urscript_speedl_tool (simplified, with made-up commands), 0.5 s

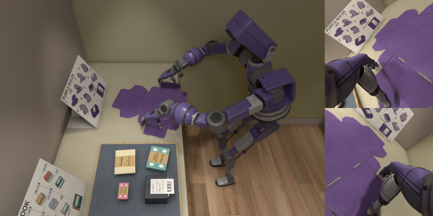R 55 1177 1312, 9 99 11, -99 8 9, 96, tips 15 -12 123, 21 105 124, 4 106 125, -13 106 122. L -51 1172 921, 0 99 -14, 92 -5 -38, 96, tips 15 12 123, 21 -106 124, 4 -106 125, -13 -107 122. Base. Camera 2048, 1 74 67, 100 -1 0

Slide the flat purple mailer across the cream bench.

right: speedl(in_tool([-0.002, 0.004, 0.019, -0.02, 0.00, 0.03]), a=5)
right: rq_move(0)
right: set_thumb([0.000, 0.000, 0.000])
right: set_index([0.000, 0.000, 0.000])
right: set_middle([0.000, 0.000, 0.000])
right: set_ring([0.000, 0.000, 0.000])
left: speedl(in_tool([0.003, -0.001, 0.023, 0.00, 0.00, 0.00]), a=5)
left: rq_move(0)
left: set_thumb([0.000, 0.000, 0.000])
left: set_index([0.000, 0.000, 0.000])
left: set_middle([0.000, 0.000, 0.000])
left: set_ring([0.000, 0.000, 0.000])
set_base([0.000, 0.000, 0.000])
